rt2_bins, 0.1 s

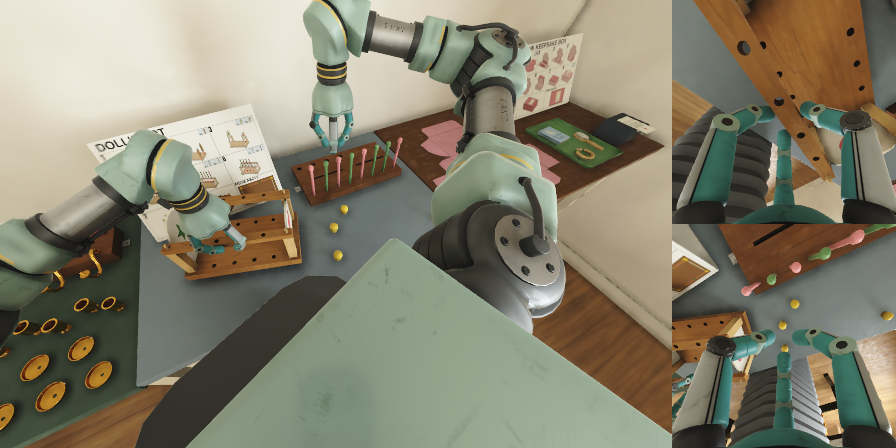R 431 -409 258, -1 0 -100, -96 -29 1, 24, tips 0 -20 146, 17 10 145, -17 10 145. L 445 -71 155, 0 -3 -100, 81 -58 2, 33, tips 0 30 147, 17 -11 146, -21 -12 146. Base. Head -46 54. Camera 77 -55 608, 40 -42 -81, -72 -70 0

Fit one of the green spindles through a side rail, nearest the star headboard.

0 138 124 117 128 128 131 223 128 128 128 128 128 128 128 128 128 128 128 129 128 128 128 171 128 127 128 128 128 128 128 128 128 128 128 128 128 128
